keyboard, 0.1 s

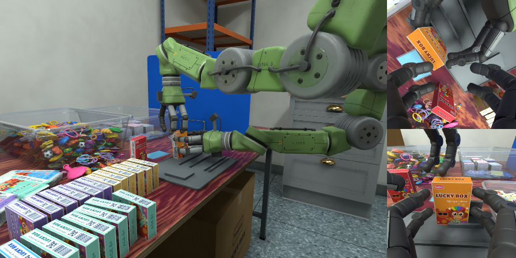R -30 207 793, -86 14 48, 48 -2 87, 66, tips 18 -41 147, 18 41 147, -18 41 147, -18 -41 147. L -65 167 755, 3 100 -6, 42 -7 -90, 52, tips 18 34 133, 18 -34 133, -18 -34 134, -18 34 133. Base. Camera 269, 0 20 98, 100 -1 0

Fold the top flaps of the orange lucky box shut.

R> d10 r2 s5
